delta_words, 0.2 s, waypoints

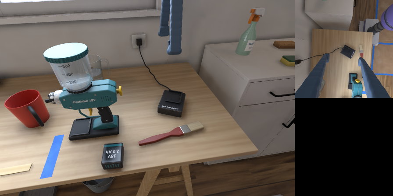R 76 197 582, 0 100 0, 9 0 -100, 171. Camera 500, -1 64 77, 100 2 0

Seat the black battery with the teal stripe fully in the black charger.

R left 16 down 10 near 41 cw 9 tipright 1 close 9
